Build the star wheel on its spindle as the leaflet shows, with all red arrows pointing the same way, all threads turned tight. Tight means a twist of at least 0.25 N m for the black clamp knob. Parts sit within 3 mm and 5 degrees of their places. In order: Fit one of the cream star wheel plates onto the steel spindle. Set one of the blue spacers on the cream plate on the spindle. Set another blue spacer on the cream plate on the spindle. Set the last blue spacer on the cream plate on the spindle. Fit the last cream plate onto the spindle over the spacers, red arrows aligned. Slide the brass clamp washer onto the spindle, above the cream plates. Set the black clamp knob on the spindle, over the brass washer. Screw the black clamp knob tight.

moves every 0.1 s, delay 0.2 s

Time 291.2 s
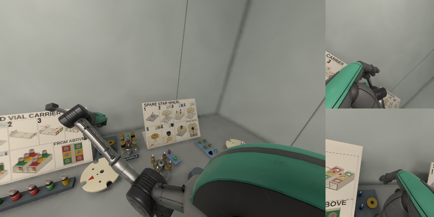C525 R417588363471593523514481597096t515490624i524603625m506605626r490540566l479539559e494593296 L405527280585499552552519416096t515512623i521394624m504394625r487393622l472396602e412598192 E454522

R497526503488499484500t500510500i500493499m500489500e498476525
R498544504487499483500t500510500i500493499m500488500e498480519
R499554504489500486500t500512500i500488500m500488500e497488508
R499553502492500490500t500511500i500488500m500488500e498496502
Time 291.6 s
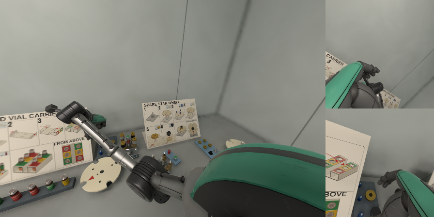C525 R417597364490599509511492599070t515506625i524591625m506590626r490540566l479539559e492584304 L405528280585499553552519417096t515512623i521394624m504394625r487393622l472396602e412598192 E454522

R499548500495500494500t500503500i500493500m500493500e501499502
R500541500t501508499i500496500m500495499l500500499
R501531500499500500500t500499500m500498500l501500500
R501521500t500503500i500496500m500496500
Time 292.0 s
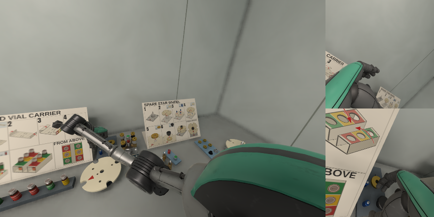C525 R417617364500600501511499599049t515515625i524579625m506579625r490540566l479539559e492583305 L405527280585499553552519417096t515512623i521394624m504394625r487393622l472396602e412598193 E454522

R500509500t501513498i499492499m500492499r500500499l500500499
Rt500501500i500498500m500499500r500500501l500500501
Rt500499500m500501500
Rl500500501
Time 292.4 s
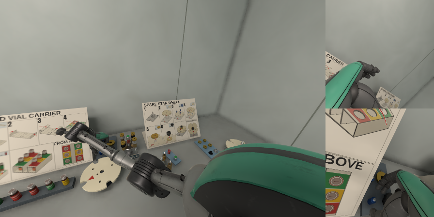C525 R417623364500600500511500599034t516524624i523573625m506573625r490540565l479539559e493585304 L405527280585499553552519417096t515512623i521394624m504394625r487393622l472396602e412598192 E454522

R500500500t500501500i500498500m500498500
R500506500t500508500i500492500m500492500
R500512501500500499500t500512500i500488500m500488500
R501514500t500511500i500488500m500488500
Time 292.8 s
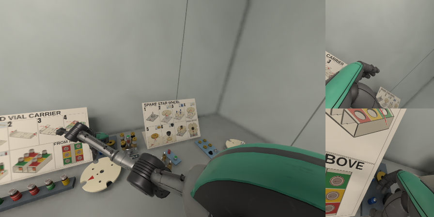C525 R417623364500600500511500599036t515522624i524572625m506573625r490540566l479539560e492585304 L405527280585499552552519416096t515512623i521394624m504394625r487393622l472396602e412598192 E454522

R501511500t500508500i500492500m500492500
R500508500t501509498i499495499m500496499r500500499l500500499
R500505500t500499500i500498500m500499500
Rt500502500m500499500
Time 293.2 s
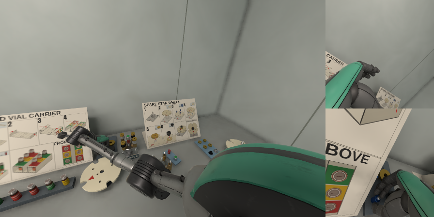C525 R417628364501600500511500599012t515534624i523561625m506561625r490540566l479539560e492585303 L405527280585499552552519416096t515512623i521394624m504394625r487393622l472396602e412598192 E454522

Rt501515495i499491497m500492497r500501499l501501499
Rt504532485i497483493m499484492r500500497l501501498
Rt505537479i497480491m499481490l501501497
Rt504533482i497482492m499482491r500500497
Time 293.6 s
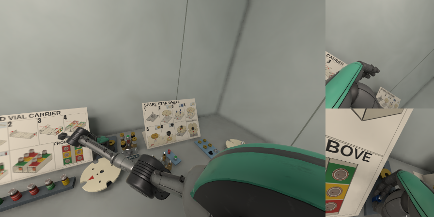C525 R417629364501600500511500599007t516537623i523558625m506559624r490540565l479539558e492585303 L405527280585499552552519417096t515512623i521394624m504394625r487393622l472396602e412598192 E454522

R500498500t503531484r500500497l500500498
R500489500t503528486i494486494m496483491r500500497l500500498
R501477500t503522490i496489495m496485493r500500497l500500498
R506460501t502515494i497492497m497489495r500500497l500501498
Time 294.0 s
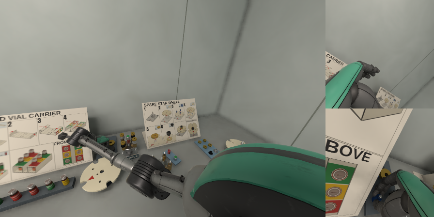C525 R417628364501600500511500599006t515538623i525557624m508560625r490540561l479540555e492585303 L405527280585499552552519416096t515512623i521394624m504394625r487393622l472396602e412598192 E454522

R512447501500500501500t502514495i498492497l500501498
R523440501502500502500r500501498l500501498
R533442501503500503500t502516494m500489495l500501498e523508515
R544449502504500504500t502517493i498491497
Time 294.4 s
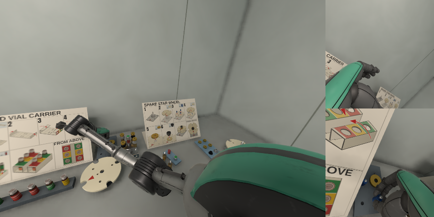C525 R422608365499600501511499599006t516537623i524557625m505559625r490540558l479541553e495585307 L405527280585499552552519416096t515512623i521394624m504394625r487393622l472396602e412598192 E454522

R550454503505500505500t502520492i498490496m500489494r499501499
R557462503506500505500t502522491i497489496m500488494
R561467503507500505500m500487494r499501499
R564474504507500504500r500502499
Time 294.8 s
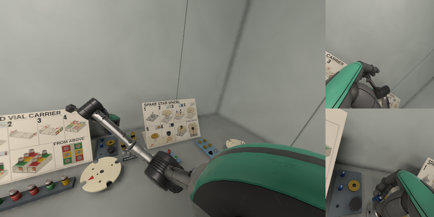C525 R440590366492599509511492599006t516537623i524557625m505559625r490541557l478542551e508591312 L405527280585499552552519416096t515512623i521394624m504394625r487393622l472396602e412598192 E454522

R565478504507500503500
R566482504506500501500t502520491m500488494
R567484504506501500500e551509502
R568488504506501499500t502519493i499490496m500489495
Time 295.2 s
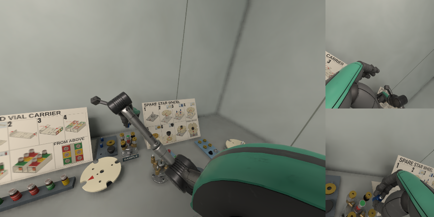C525 R466580368487597519511483598006t516537623i523558625m505559625r490543556l478542551e527597314 L405527280585499552552519416096t515512623i521394624m504394625r487393622l472396602e412598192 E454522

R566491503505501498500
R545495502503500498500
R519497501t501518493
Rt501516494i498492497m500490495
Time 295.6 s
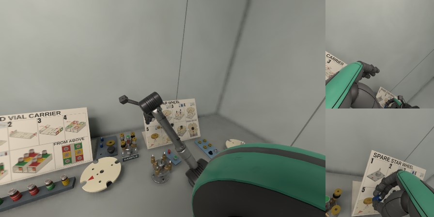C525 R489576369488596526512476596006t516537623i524557625m506559625r490543556l478542551e544600313 L405527280585499552552519416096t515512623i521394624m504394625r487393622l472396602e412598192 E454522

Rt500515494
hold
R501500500t500514494i498493497m500491495
Rt501516494i498492497m500490495
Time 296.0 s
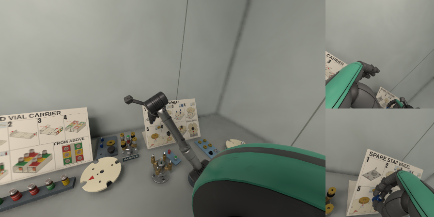C525 R490576369488596526511476596006t516537623i524557625m506559625r490543556l478542551e545600313 L405528280585499553552519417096t515512623i521394624m504394625r487393622l472396602e412598192 E454522

R502501500t501518493
Rt502522491i497489496m499487494
Rt502523491
hold
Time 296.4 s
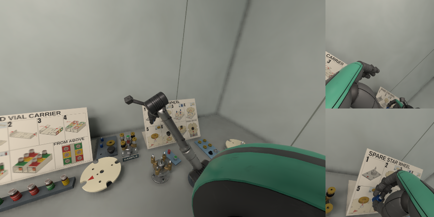C525 R491576369488596526511476596006t516537623i524557625m506559625r490543556l478542551e546600312 L405527280585499552552519417096t515512623i521394624m504394625r487393622l472396602e412598192 E454522

Rt501522491
Rt501520492m501488494
R512499501501501500500t501517493i499490496m501489495
R536498502502501498500t500516494i499491497m501490495
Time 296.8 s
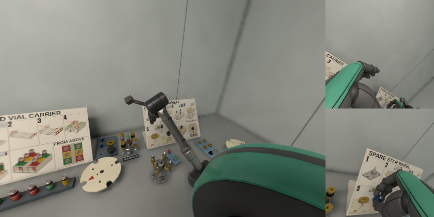C525 R491576369488596526511476596006t516537623i523558625m505559625r490543556l478542551e546600312 L405527280585499552552519417096t515512623i521394624m504394625r487393622l472396602e412598192 E454522

R558497503502501497500t500515494m500491495
R568497504502501495500t500514494i498493497
R569498504501501495500t500513495m499491496
R568501504501501494500t501515495m499490496
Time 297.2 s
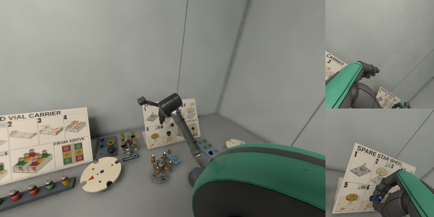C525 R510576371492596528512473596007t515536623i524557625m507559625r490543556l478542551e557602307 L405527280585499552552519416096t515512623i521394624m504394625r487393622l472396602e412598192 E454522

R567503504501501494500t502521492i498491496m499488494
R567504504501501494500t502524490i497489496m499487493
R567505504500501495500t502523490
R568507504499501495500
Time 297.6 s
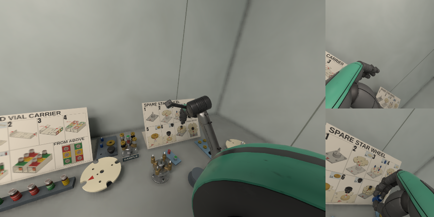C525 R537576372499596530510471595006t515537623i524557624m506559625r490543556l478542551e567606296 L405528280585499552552519416096t515512623i521394624m504394625r487393622l472396602e412598192 E454522

R567509505499501494500t502522491
R567510505499501494500t502521492m501487494
R566511504498502495500t501520492i498489496m501488494
R566512504496502497500t501519492i499490496
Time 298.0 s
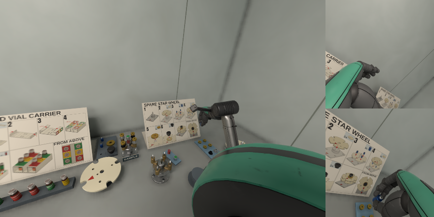C525 R564580374506596528509471595006t515537623i523557625m505559624r490543556l478542551e571607288 L405527280585499552552519416096t515512623i521394624m504394625r487393622l472396602e412598193 E454522

R566513505495501497500t501517493i499491496m500490495
R566515505494501498500t501516494i499492497
R565517505494501499500t501515494i498493497
R565519505493501500500t501516494
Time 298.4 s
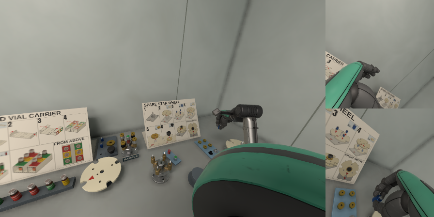C525 R591585376510597522509477597006t515537623i524557625m506559625r490543556l478542551e576605286 L405527280585499552552519417096t515512623i521394624m504394625r487393622l472396602e412598193 E454522

R564520505493500501500
R563523505492500503500t501518493i498492497m499489495
R562527505492500504500t501520492i498491496m499488494
R561531505492501504500
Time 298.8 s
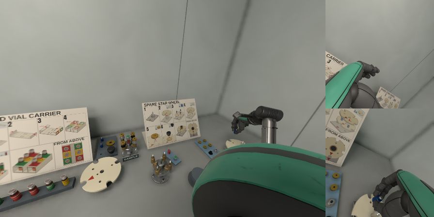C525 R617593378507599512509488599006t515537623i524557625m506559625r490543556l478542551e583599289 L405527280585499552552519417096t515512623i521394624m504394625r487393622l472396602e412598193 E454522

R556534505493501504500i498490496
R547538504495500503500t502521491m500487493
R534538503496500502500t502522491
R520534502
